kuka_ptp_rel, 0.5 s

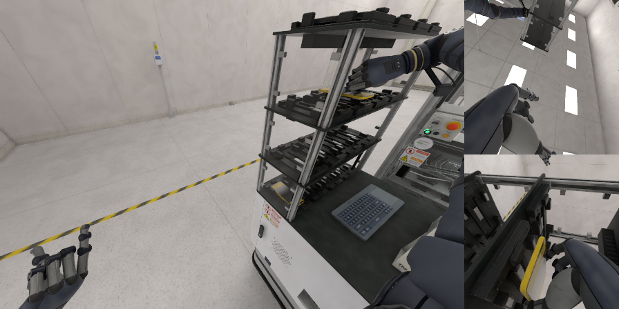R joints -27 132 -19 36 33 97 28, 525 -591 475, 80 6 -60, -7 100 0, 47, tips 16 6 125, 15 91 126, 6 45 63, -10 43 56, -22 42 51. L joints -26 14 14 129 -24 44 -28, 406 243 271, 83 11 55, 14 91 -39, 72, tips 15 12 123, 15 -106 123, 6 -44 74, -10 -41 66, -22 -39 59. Torso joints 718. Base. Head -20 34. Camera 134 -31 598, 77 -28 -57, -34 -94 0

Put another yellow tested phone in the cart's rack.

R: PTP_REL {A1 -2.61, A2 0.23, A3 1.73, A4 -0.12, A5 0.77, A6 -1.72, A7 -0.76}
R: GRIP(32.1)
L: GRIP(71.5)
